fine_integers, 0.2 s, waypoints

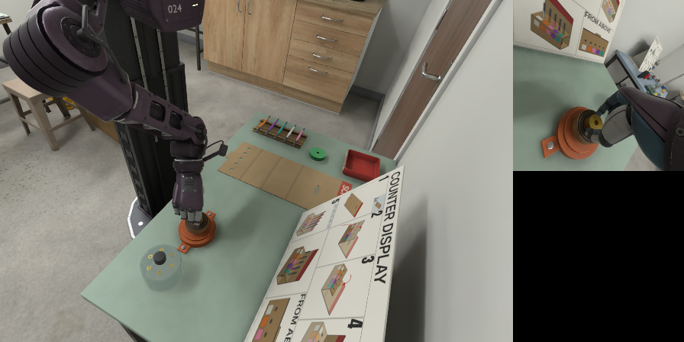R 407 -244 62, 0 0 -100, 73 -69 0, 11, tips 14 22 104, 13 56 105, 6 36 59, -8 34 53, -18 33 48. Base. Camera 712 -485 598, -39 60 -70, 78 62 10
40744,-24372,6213,-28866,-12397,77,1129,1431,2229,10399,1310,5609,10511,561,3629,5890,-791,3371,5263,-1762,3309,4768,0,0,0

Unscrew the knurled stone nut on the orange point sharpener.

40766,-24415,6265,-24605,-19558,-48,0,1407,3580,10023,1492,4283,10125,561,3629,5616,-792,3375,5098,-1755,3308,4637,-4,-14,-1
